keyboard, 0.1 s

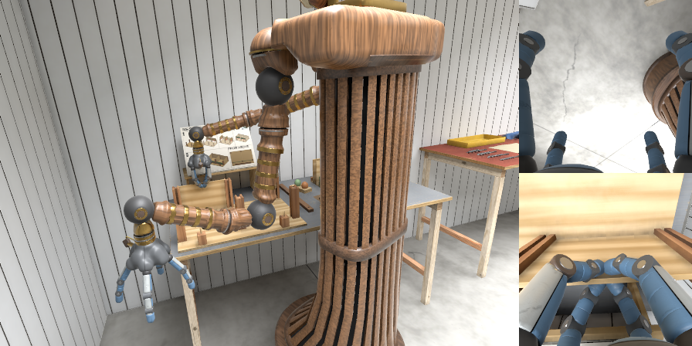R -352 511 1502, -2 100 1, -86 -2 51, 8, tips 0 -13 177, 12 -3 176, -2 14 177, -14 4 177. L -370 605 761, 0 100 0, -20 0 98, 195, tips 0 110 179, 110 0 179, 0 -110 179, -110 0 179. Base. Camera 683, -2 30 96, 100 7 0

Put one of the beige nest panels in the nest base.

R> x2 thumb 0 -8 5 index 11 -4 7 middle -4 13 9 ring -12 5 8
